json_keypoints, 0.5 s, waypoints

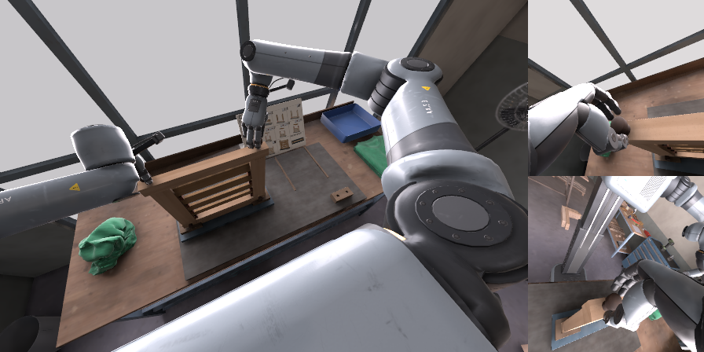R 535 -194 446, 0 1 -100, -75 67 0, 38, tips 17 19 124, 26 74 125, 6 74 125, -13 40 67. L 535 176 446, 0 0 -100, -88 -47 0, 38, tips 17 -19 123, 26 -74 124, 6 -74 125, -13 -40 66. Base. Head -24 55. Camera 115 -29 870, 52 -23 -82, -41 -91 0
{"right": {"points": [534.3, -194.6, 565.7, 556.4, -213.4, 445.6, 512.9, -174.6, 445.7], "thumb": [16.6, 19.2, 123.7], "index": [26.0, 74.0, 124.8], "middle": [5.6, 73.8, 124.6], "ring": [-13.1, 40.4, 66.5]}, "left": {"points": [534.8, 176.1, 566.4, 509.7, 162.4, 446.2, 561.1, 189.5, 446.5], "thumb": [16.6, -19.3, 123.5], "index": [26.0, -73.7, 124.3], "middle": [5.6, -74.0, 124.6], "ring": [-13.1, -40.3, 66.4]}, "base": [0.0, 0.0, 0.000], "head": [-0.418, 0.960]}

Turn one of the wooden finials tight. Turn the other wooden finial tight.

{"right": {"points": [535.1, -194.4, 565.0, 546.8, -205.0, 445.0, 523.8, -183.2, 445.0], "thumb": [16.6, 27.6, 123.2], "index": [25.3, 67.0, 124.8], "middle": [5.6, 66.8, 124.7], "ring": [-13.2, 40.4, 66.6]}, "left": {"points": [534.7, 175.7, 564.4, 514.9, 166.0, 444.4, 554.9, 185.4, 444.5], "thumb": [16.6, -26.1, 123.5], "index": [25.8, -68.0, 124.3], "middle": [5.6, -67.0, 124.6], "ring": [-13.3, -40.3, 65.6]}}
